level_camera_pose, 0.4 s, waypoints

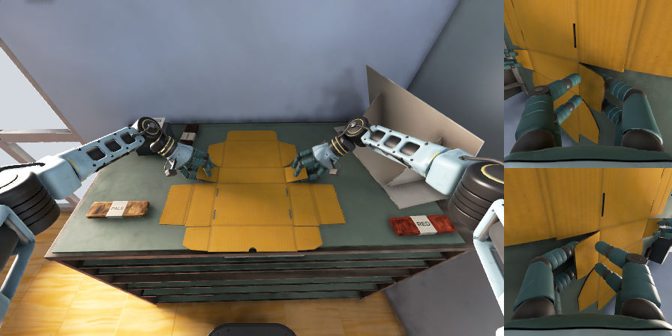R 164 524 452, -64 76 -1, -76 -64 -1, 19, tips 19 -18 131, 19 18 131, -19 18 131, -19 -18 131. L -159 523 451, 64 77 0, -77 64 0, 19, tips 18 18 131, 19 -17 131, -19 -17 131, -19 18 131. Base. Head 0 48. Camera 1363, 0 74 67, 100 0 0
R541631363436576499424436499019t500500500i500500500m500500500r500500500 L460631363564577500423564500019t500500500i500500500m500500500r500500500 B500500500 E500500

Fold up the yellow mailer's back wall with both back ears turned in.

R541631363436577499423436499010t500504500i500495500m500495500r500504500 L460631363563577500423563500010t500495500i500504500m500504500r500495500 B500499500
